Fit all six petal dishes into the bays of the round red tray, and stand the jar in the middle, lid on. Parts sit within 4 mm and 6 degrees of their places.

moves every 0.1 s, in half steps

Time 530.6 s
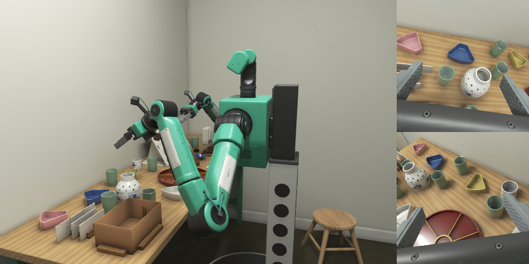C511 R466567657427550453449506586110e551596741 L432563517430556545547487588110e505609454

R503498501 L503498501
B500504500
B500513500
B500526500
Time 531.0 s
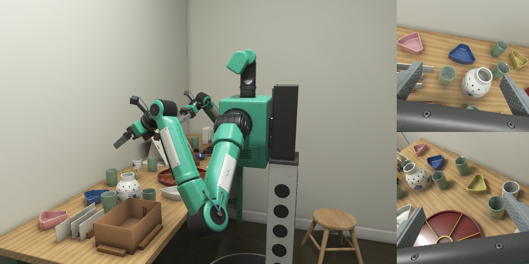C511 R466567655427550453449506586110e550596739 L431562515430556545547488588110e504609452

B500539501
B501550501
B501557501
B500561501
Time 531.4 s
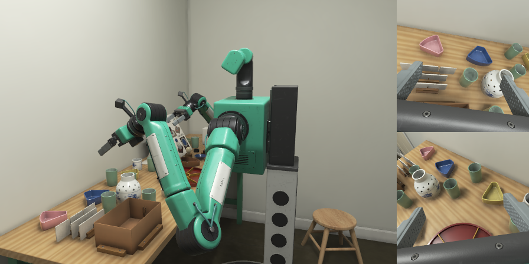C511 R457567633428551453449506586110e543596720 L424563493430556545546487588110e498609433

B500564501
B501563501
B501559501
R500500500 B500551502
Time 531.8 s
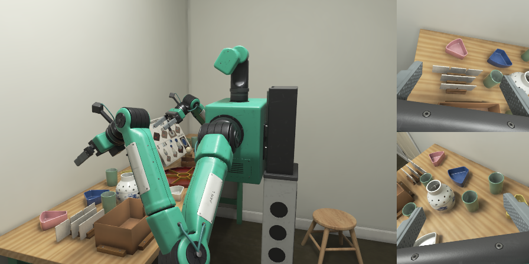C511 R450567610428551453449506586110e534596695 L416563470430556545546487588110e489609407

B500542501
B500531501
B500518500
hold
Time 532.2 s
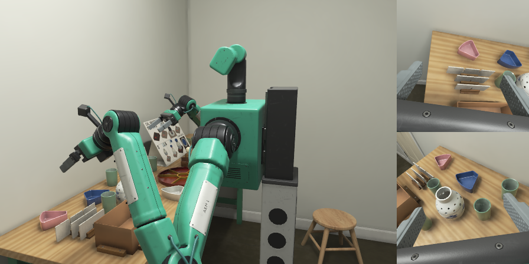C511 R445567596428551453449506586110e530596682 L412563456430556545546487588110e485609394

hold
hold
hold
hold
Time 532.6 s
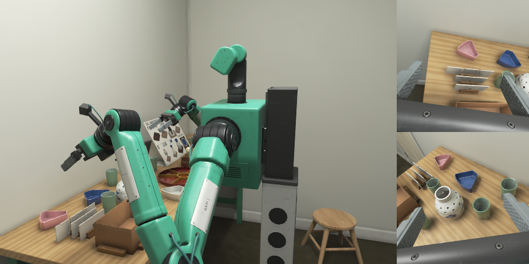C511 R445567597428550453448506585110e529596682 L412563457430556545546487588110e485609394

hold
hold
hold
hold
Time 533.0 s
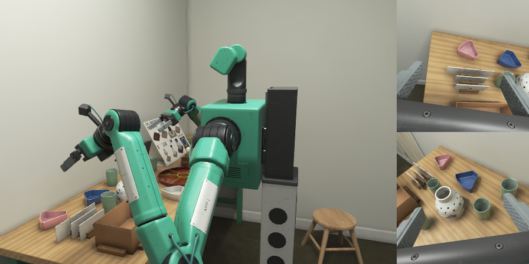C511 R445567597428550453448506585110e529596682 L412563457430556545546487588110e485609394

R497500499497502497500
R485504496494504492500
R471508494490506487500e466504489
R457514489485508481500e454502486
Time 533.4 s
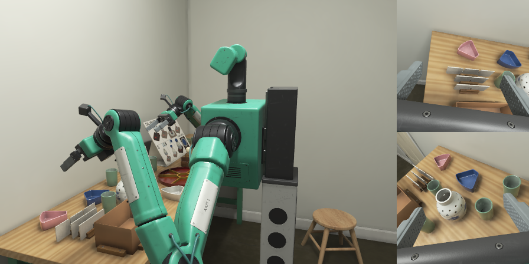C511 R440568596430553452452515587110e525596680 L412563457430556545546487588110e485609394

R447520480479510474500e440502479
R436524472479512468500e423500472
R430530462480516461500e408494463
R424538449482518456500e398486455
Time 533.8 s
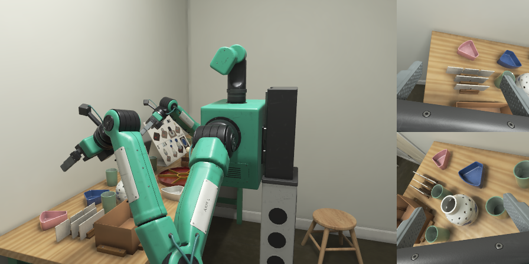C511 R426575589441563450468539586110e509596674 L412563457430556544546487588110e485609394

R421544437485522454500e392476446
R422548426493524452500e388466439
R426552422500528452500e386454429
R432554419507534453500e389442421
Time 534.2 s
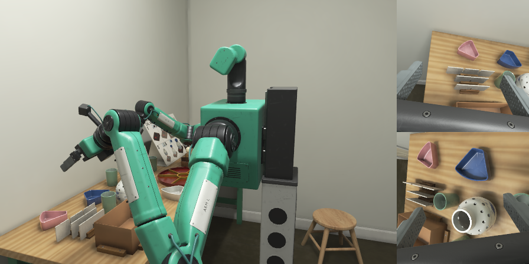C511 R409586572458580457501548588110e486589661 L412563457430556544546487588110e485609394

R438552423515538456500e394432414
R443548429522540461500e403424408
R446544441530544469500e411414402
R452534458536548479500e427414404
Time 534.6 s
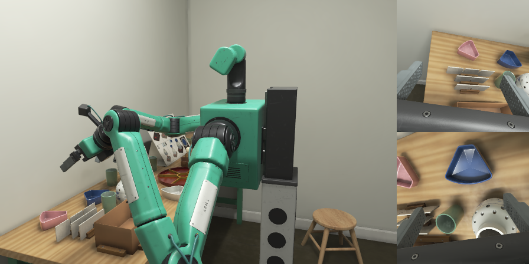C511 R398595559472594479535530589110e465573642 L412563457430556544546487588110e485609394

R456520472539550489500e439416400
R458508484538550496500e450414402
R461496496537548503500e462422407
R464484503535544510500e473434413
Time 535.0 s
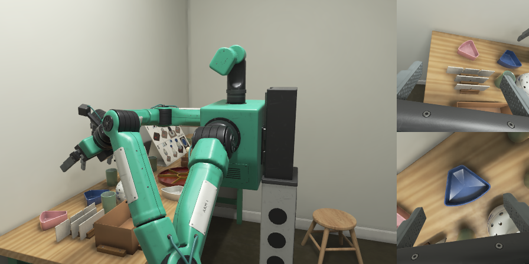C511 R388599554476596516567504574110e455556621 L412563457430556545546487588110e485609394

R470474507531540514500e482440422 Le503500501
R476474509525534517500e490448436
R480472509520528515500e495460447
R485474507517520512500e497470455
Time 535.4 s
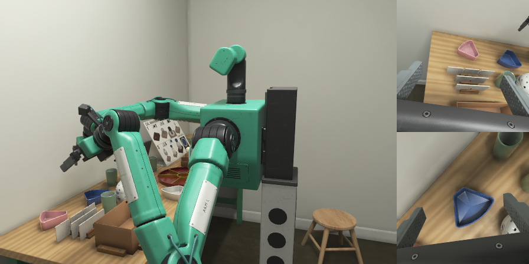C511 R381593555474586543585499553110e452544608 L412563457430556545546487588110e485609394

R494482505510512508500
R499490503
hold
R503498501500500500500
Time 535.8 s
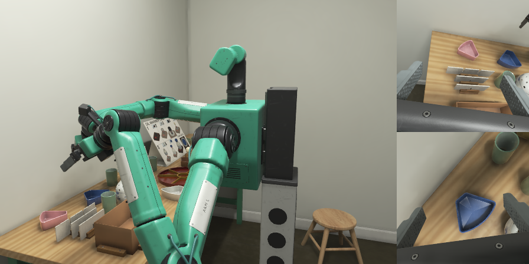C511 R380592556474584547587500550110e452542604 L412563457430556545546487588110e485609394

R503498501
hold
hold
hold
R505496502
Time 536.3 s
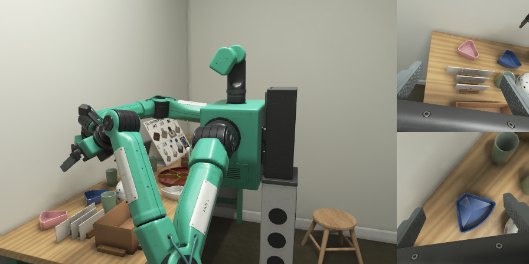C511 R380592556474584547587500549110e452542604 L412563457430556545546487588110e485609394

hold
hold
R503500501500500500460
R500512500500500500460
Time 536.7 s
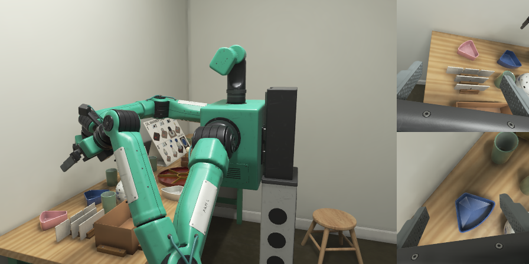C511 R381592556474584547587500550090e452542604 L412563457430556545546487588110e485609394

R497530499500500500460
R491556495500500500460
R486580493501500502475
R483594492
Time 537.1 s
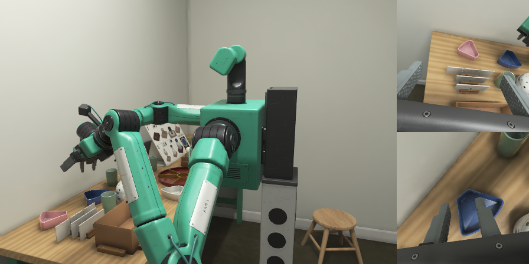C511 R378606554474584547587499549036e451548601 L412563457430556545546487588110e485609394

R484596490
R485586491498500501500
R488572492
R492550497
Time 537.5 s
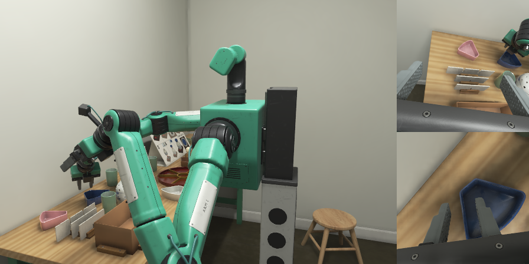C511 R374622553474584547587500549036e451559595 L412563457430556545546487588110e485609394

R497530497
R500512500
hold
hold
R502506499
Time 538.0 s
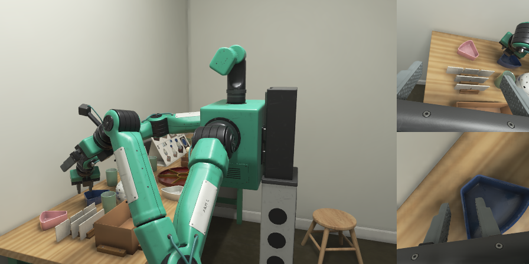C511 R374627552473584547587500549036e451562594 L412563457430556545546487588110e485609394

R503516497
R503528497
R504534498
R504528500
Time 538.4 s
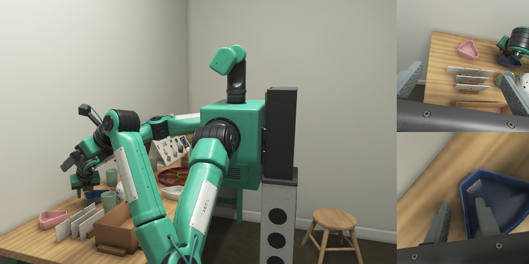C511 R373632551474584547587500549036e451565592 L412563457430556545546487588110e485609394

R504518500
R503506501
R503500501
hold
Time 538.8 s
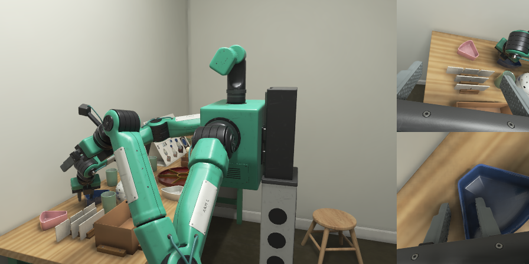C511 R374635551474584547587500549036e451567592 L412563457430556545546487588110e485609394

R503498501500500500464
hold
hold
hold
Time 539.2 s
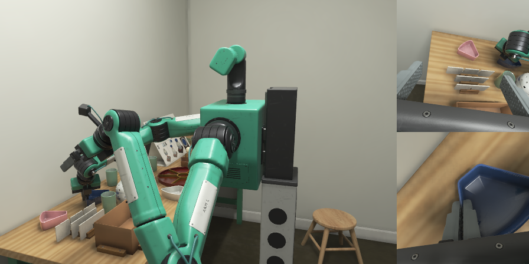C511 R374635551474584547587500549003e451567592 L412563457430556545546487588110e485609394

hold
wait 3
R503482501
R503462503500498500500
R509434509500496500500
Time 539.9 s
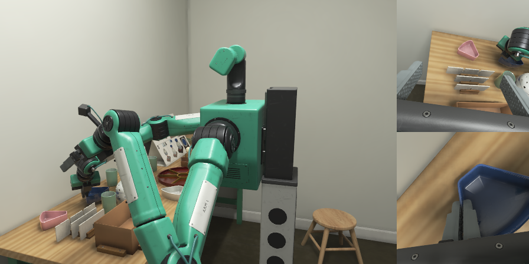C511 R374630551473584546587500550003e451565593 L412563457430556545546487588110e485609394

R520414515500492500500
R533408529500482500500
R546416543502472499500
R557434551501466497500
